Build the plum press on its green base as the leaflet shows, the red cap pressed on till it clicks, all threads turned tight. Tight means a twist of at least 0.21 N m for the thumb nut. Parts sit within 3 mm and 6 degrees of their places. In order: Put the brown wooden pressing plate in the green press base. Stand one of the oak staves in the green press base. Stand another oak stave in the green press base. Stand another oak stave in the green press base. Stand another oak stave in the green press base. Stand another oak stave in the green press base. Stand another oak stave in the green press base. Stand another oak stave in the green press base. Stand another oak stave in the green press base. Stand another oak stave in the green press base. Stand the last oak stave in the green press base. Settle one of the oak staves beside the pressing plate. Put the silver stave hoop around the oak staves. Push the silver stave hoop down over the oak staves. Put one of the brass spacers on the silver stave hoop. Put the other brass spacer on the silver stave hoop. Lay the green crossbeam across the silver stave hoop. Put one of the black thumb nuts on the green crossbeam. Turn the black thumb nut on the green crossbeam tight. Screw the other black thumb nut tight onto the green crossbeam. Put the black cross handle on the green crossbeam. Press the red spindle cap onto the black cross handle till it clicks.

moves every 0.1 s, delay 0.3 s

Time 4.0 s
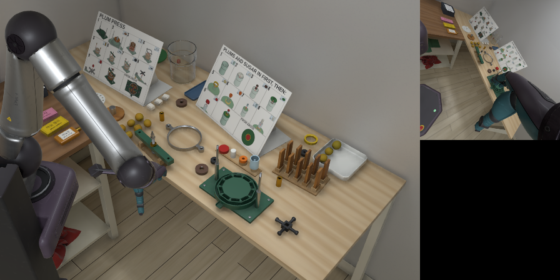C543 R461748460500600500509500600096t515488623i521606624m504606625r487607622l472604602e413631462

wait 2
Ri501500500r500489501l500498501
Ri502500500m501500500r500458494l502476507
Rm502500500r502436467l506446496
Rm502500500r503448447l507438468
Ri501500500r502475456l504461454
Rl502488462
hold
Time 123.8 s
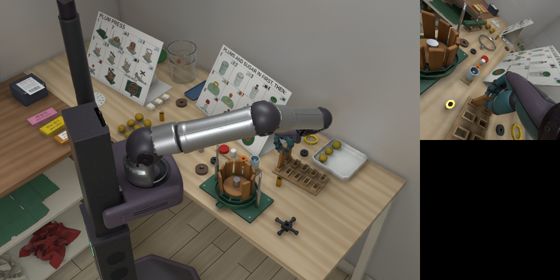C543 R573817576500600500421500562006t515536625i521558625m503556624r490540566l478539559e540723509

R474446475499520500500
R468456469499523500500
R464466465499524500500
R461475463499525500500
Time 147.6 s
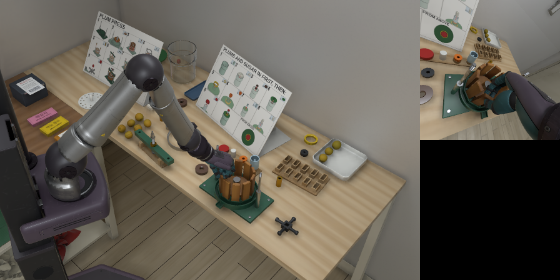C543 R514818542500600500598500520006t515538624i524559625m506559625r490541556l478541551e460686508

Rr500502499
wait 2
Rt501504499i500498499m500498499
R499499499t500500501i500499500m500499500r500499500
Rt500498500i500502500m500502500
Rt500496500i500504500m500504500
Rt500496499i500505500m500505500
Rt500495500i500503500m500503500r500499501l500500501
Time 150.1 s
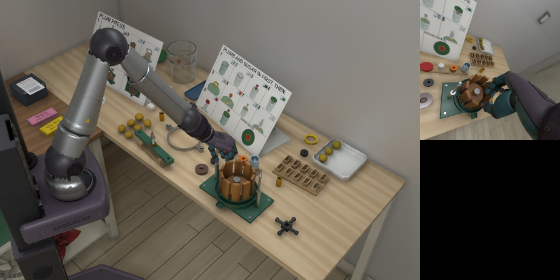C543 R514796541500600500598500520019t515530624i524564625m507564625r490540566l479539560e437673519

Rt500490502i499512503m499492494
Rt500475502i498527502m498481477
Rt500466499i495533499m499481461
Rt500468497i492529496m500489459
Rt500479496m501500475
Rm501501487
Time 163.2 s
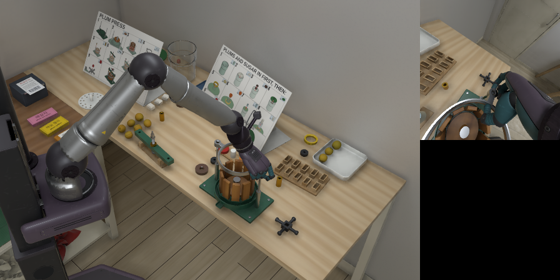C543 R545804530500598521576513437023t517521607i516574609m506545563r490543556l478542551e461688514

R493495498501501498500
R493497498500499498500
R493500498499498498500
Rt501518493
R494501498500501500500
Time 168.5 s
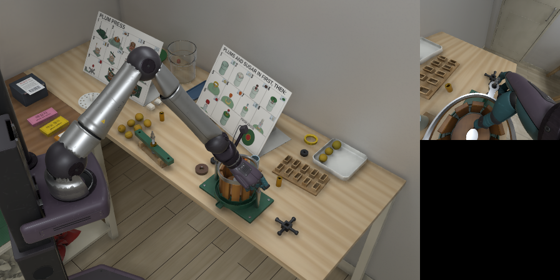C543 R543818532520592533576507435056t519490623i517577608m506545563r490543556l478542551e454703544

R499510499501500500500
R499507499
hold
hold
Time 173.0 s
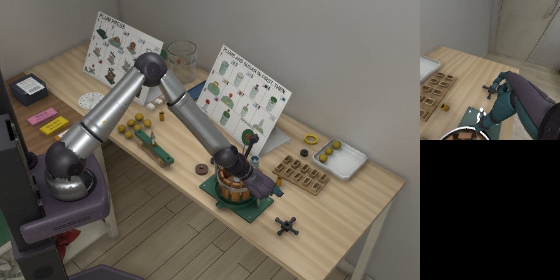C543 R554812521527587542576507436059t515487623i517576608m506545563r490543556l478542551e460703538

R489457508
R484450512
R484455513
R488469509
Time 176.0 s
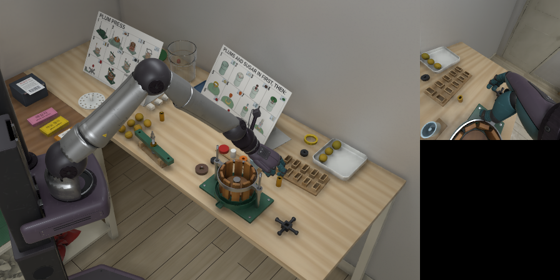C543 R558805540510595528590503456048t515516625i524578626m506581626r490540566l479539560e469695510

R520543532485481502500t501507498i500494499m500496499r500500499l500500499
R517552528486482501500t500502499i500498499m500499499r500499500l501500500
R512552520489486500500i500501500m500499500r500499500
R506544512r500500501l500500501e509544519
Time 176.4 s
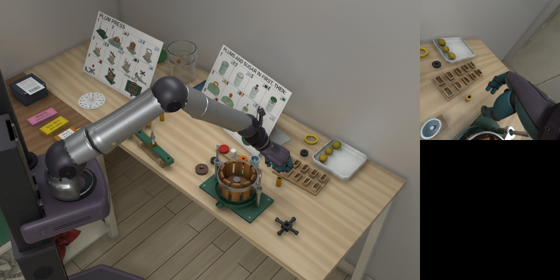C543 R565815551501599513597502477036t515521625i524572626m506573626r490540566l479539560e478711512

R502529505497496499500t500498501e504527513
Rr500501500
hold
hold
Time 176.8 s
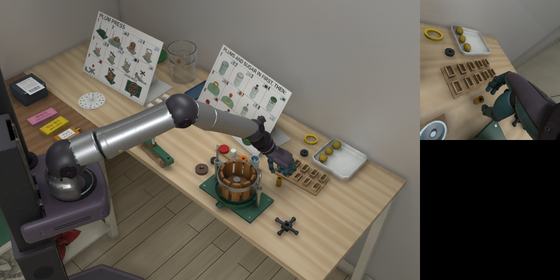C543 R569831557499600501600501491033t515523624i524572626m506571625r490540566l479539560e482726517

hold
hold
R501509499
R502517499
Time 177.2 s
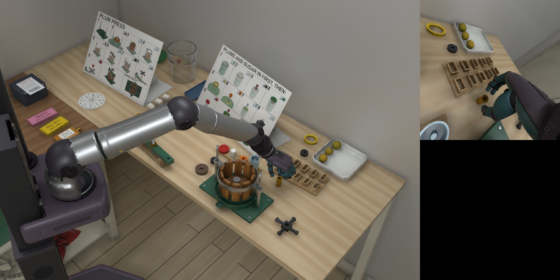C543 R569833557500600501600500491034t515522625i524572626m506571625r490541566l478539560e482727518

R502520499499500500500
R501516499
R500510499
hold
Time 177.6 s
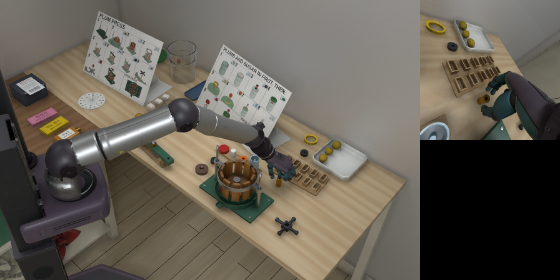C543 R570837557500600501600500491034t515522625i524572626m506571625r490541566l478539560e483731518

hold
hold
hold
Rt500506500i500494500m500495500
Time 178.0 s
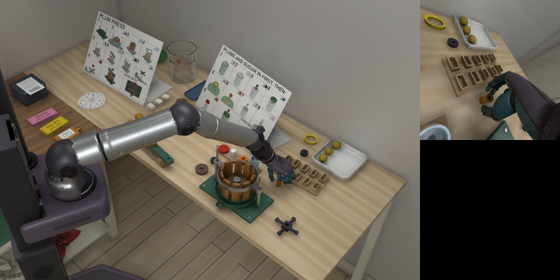C543 R570840557500600500600500491034t515522625i524572626m506571625r490541566l478539560e483733519

hold
Rt500506500i500494500m500495500
Rt500505500i500494500m500495500
Rt500505500i500494500m500495500
Rt500505500i500494500m500495500
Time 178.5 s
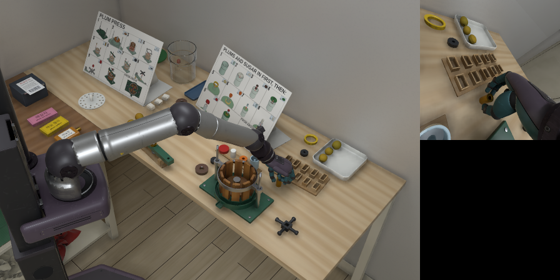C543 R570840557500600500600500491024t515528625i524566626m506566625r490541566l478539560e483733519

Rt500501500i500494500m500495500
Ri500499499m500495499
Rt500507498i499496499m500498499
Rt501515496i499495498m500497498r500500497l501500498
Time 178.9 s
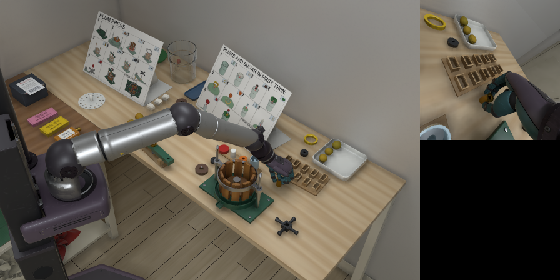C543 R570840557500600500600500491016t515530625i524561626m506561626r490541566l478539560e483733519

Rt502519494i498492497m500495497
Rt502515496i499493498m500495498r500500497l501500497
Rt502513496i498492497r500500497l501500497
Rr500500497
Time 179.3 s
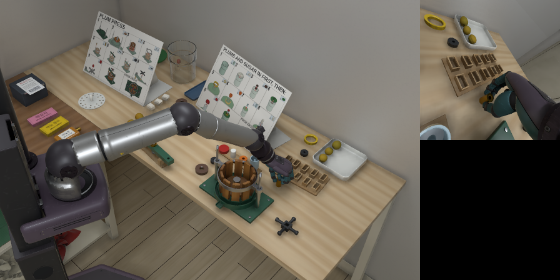C543 R570840557500600500600500491014t515532625i524561626m506560625r490541564l479539558e483733519

R499496499r500500497l501500498
R499480499r500500497l500500498
R498461497
R495442493r500501497l500500498
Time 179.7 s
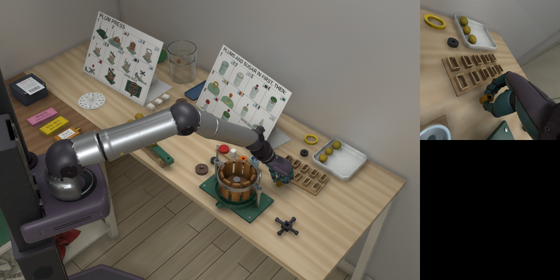C543 R570840557500600500600500491013t515532624i524561626m506560625r490540561l480539555e483733519

R491433488t501514496m500494497l500501498e488445484
R485430481t502515495i499491497e483439480
R479432475t502517495i499490497m499493497r499501498l500501499e478437477
R473437467t502518494i498489497m499493497l500501499e474437472
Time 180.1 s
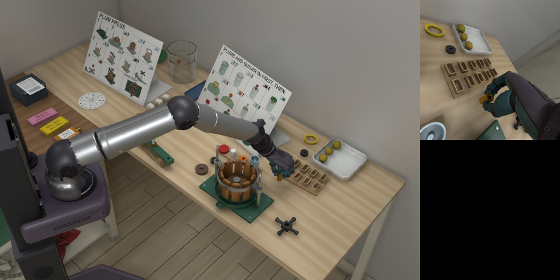C543 R569826555500600500600500491013t515532624i524561626m506560625r491541558l479539553e481721515

R468442462r499501499e470439470
R464447457r500502499l500501499e467442469
R461451454e463446468
R460453452e460449467
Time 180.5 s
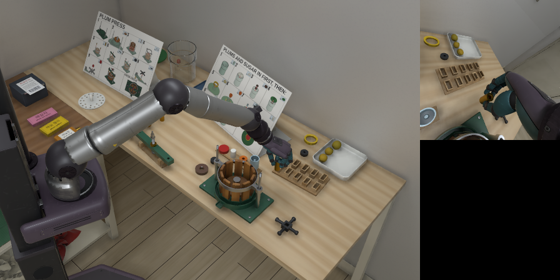C543 R562806547501600500600499491013t515533624i524561626m506560625r490542556l478541552e474701508

R462458454e460456469
R472476465
R483495480
R492506492
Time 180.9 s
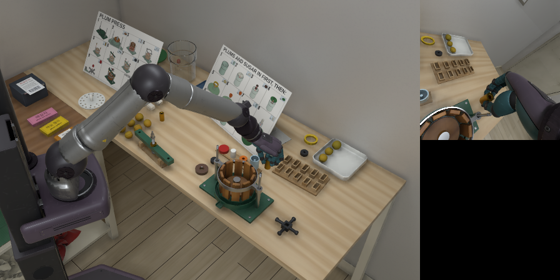C543 R551791533501600500600499491013t515533624i524561626m506560625r490543556l478541551e461684498

hold
hold
hold
hold
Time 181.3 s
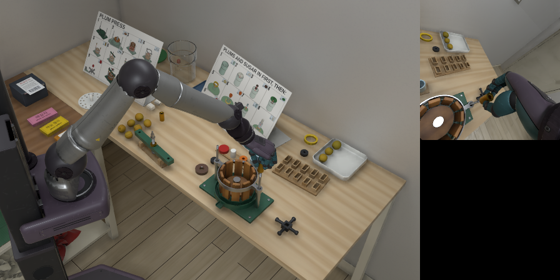C543 R547790528500600500600500491013t515533624i524561626m506560625r490543556l478541551e458681496

hold
R500503499502500498500
R500506499504500497500
R499511499504500497500
R499513499
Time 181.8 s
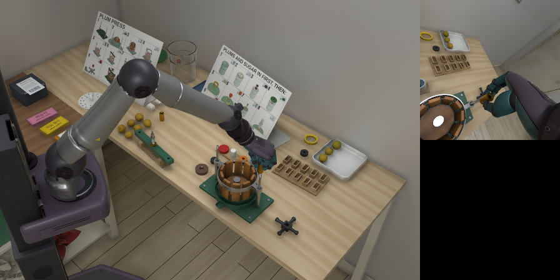C543 R546790528500600500600500491013t515533624i524561626m506560625r490543556l478541551e458681496

R499515499
R499516499
R499512499
hold
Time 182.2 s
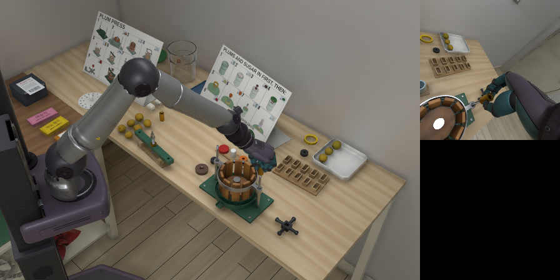C543 R547793528503600504600498491013t515533624i524561626m506560625r490543556l478541551e459682499

Rt501516495i498488496
hold
hold
R499508499
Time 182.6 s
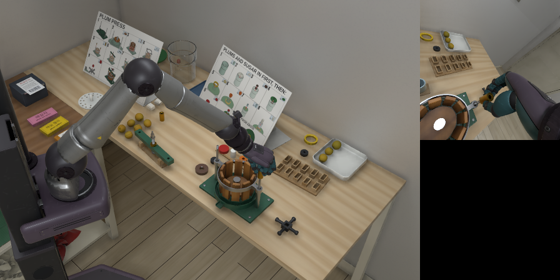C543 R547797528503600504600497491013t515533624i524561626m506560625r490543556l478541551e460683500

R499518499
R499529500
R499534500e511518531
R499532500e509519534
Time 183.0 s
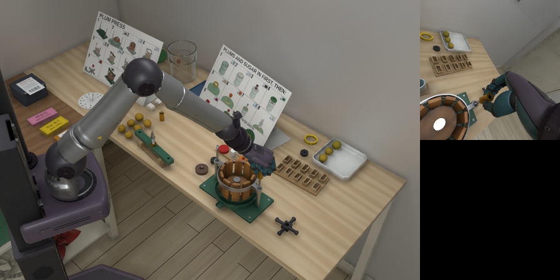C543 R547798528503600504600497491012t515533624i524561626m506560625r490543556l478541551e461684502

R499527499
R499517499
R498509499
hold
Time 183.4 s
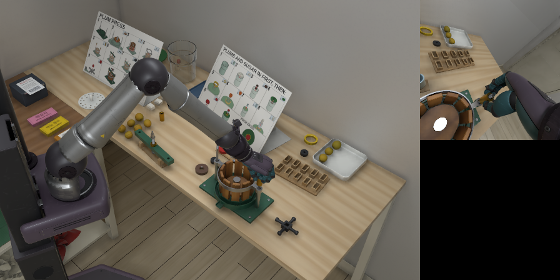C543 R547809528503600504600498491012t515533624i524561626m506560625r490543556l478541551e464690511

hold
hold
hold
R499501499t500513496i498491497m500495498
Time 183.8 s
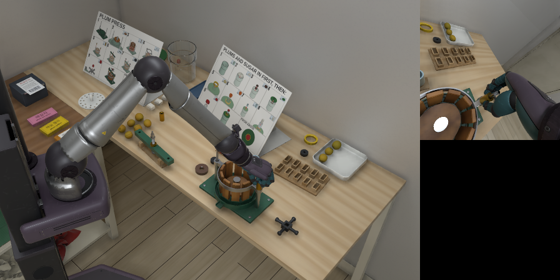C543 R547812528503600504600497491012t515533624i524560626m506560625r490543556l478541551e464691515

Rt500504499i499497499m500498499
Rt500499500i500501500m500501500
Rt500497500i500503500m500503500
Rt500495500i500505500m500505500
Rt500489500i500512499m500512500r500498504l500500503
Rt500492500i499510499m500509500r500499503l500499503
Ri499505499r500498507l501498506
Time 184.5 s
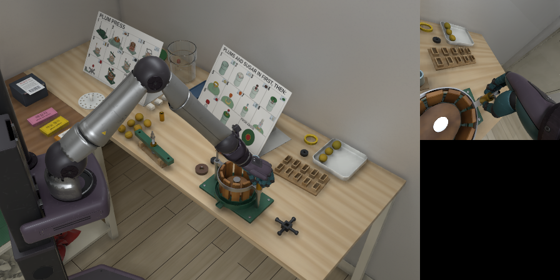C543 R547812528503600504600497491017t515530625i525563626m506562625r490543556l478541551e464692515

Rr500499504l500499504
Rr500500504l500500503
R499497499i500499500r500500502l500500502
R499486499r500500502
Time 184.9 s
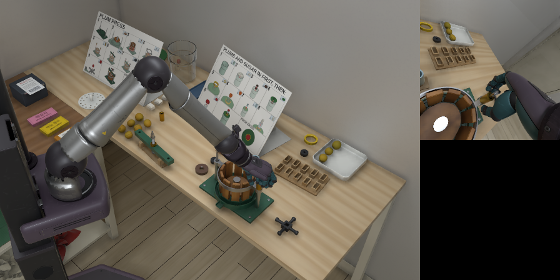C543 R547812528503600504600497491035t515522625i524573625m506571625r490542560l478540554e464692515

R499472499r500500502
R499461499t500501500r500500502l501500501
R498455500r500499501
R492454507500497500500r500499501
